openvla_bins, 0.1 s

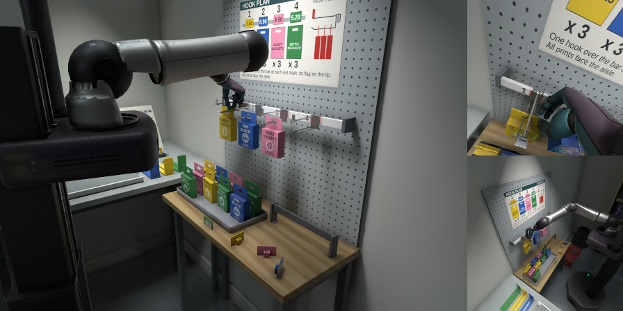R -7 -201 1253, -6 83 56, 87 -23 44, 6, tips 15 36 124, 24 58 126, 6 58 125, -10 40 62, -21 38 57. Base. Camera 606, 0 -95 -31

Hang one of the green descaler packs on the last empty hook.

122 130 120 127 127 127 17 128 128 128 128 128 128 128 128 128 128 128 128 128 128 128 128 128 128
